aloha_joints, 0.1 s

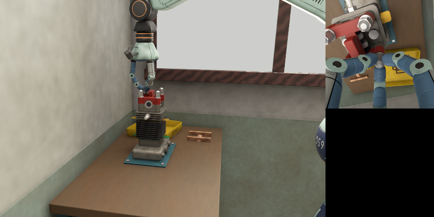R joints 18 49 60 1 66 40, 606 -203 233, -1 -1 -100, 52 -85 0, 8, tips 0 -12 145, 10 7 146, -11 6 146. Torso joints 299. Base. Camera 520 792 411, 2 -97 -25, -100 -3 1
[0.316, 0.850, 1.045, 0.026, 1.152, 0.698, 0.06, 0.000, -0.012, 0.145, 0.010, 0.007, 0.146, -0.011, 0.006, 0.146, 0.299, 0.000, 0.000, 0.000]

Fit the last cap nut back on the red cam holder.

[0.314, 0.847, 1.053, 0.026, 1.143, 1.206, 0.00, 0.000, -0.003, 0.141, -0.001, -0.001, 0.140, 0.002, -0.001, 0.139, 0.299, 0.000, 0.000, 0.000]
